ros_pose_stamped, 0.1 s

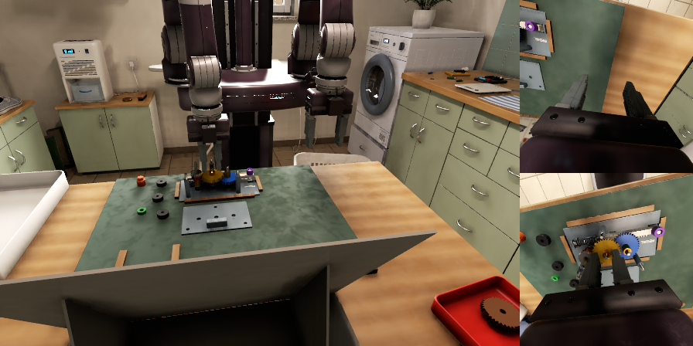R 341 -136 86, 0 0 -100, -1 100 0, 24. L 380 136 148, 0 0 -100, 0 100 0, 65. Base. Camera 1026 -135 444, -86 15 -49, 17 99 1
right_pose: {position: {x: 0.3412, y: -0.1361, z: 0.0856}, orientation: {x: 0.004, y: -1.000, z: 0.000, w: 0.001}}
right_gripper: {position: 0.0237}
left_pose: {position: {x: 0.3801, y: 0.1363, z: 0.1478}, orientation: {x: -0.002, y: -1.000, z: 0.002, w: 0.001}}
left_gripper: {position: 0.0645}
base: {forward: 0.0000, left: 0.0000, turn_left: 0.000}

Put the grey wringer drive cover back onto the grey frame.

right_pose: {position: {x: 0.3569, y: -0.1357, z: 0.1049}, orientation: {x: 0.083, y: -0.997, z: 0.000, w: 0.001}}
right_gripper: {position: 0.0277}
left_pose: {position: {x: 0.3797, y: 0.1364, z: 0.1480}, orientation: {x: -0.001, y: -1.000, z: 0.002, w: 0.001}}
base: {forward: 0.0001, left: 0.0000, turn_left: 0.000}
